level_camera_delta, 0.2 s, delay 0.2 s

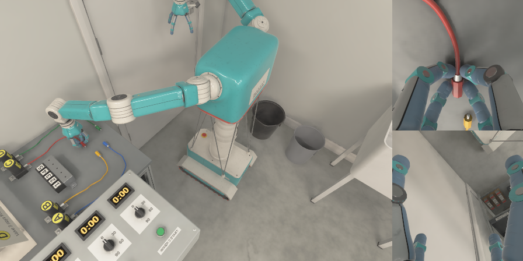R -55 708 1172, 0 100 0, -56 0 -83, 126, tips 0 -73 123, 72 0 123, 0 72 123, -72 0 123. L -507 968 607, 9 99 -9, -3 9 100, 18, tips 0 13 123, 13 0 124, 0 -18 124, -18 0 124. Base. Camera 982, 3 82 58, 100 -4 0

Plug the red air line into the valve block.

R500500500 L500502500500500500482t500477485i470500477m500534478r533500478 B500500500
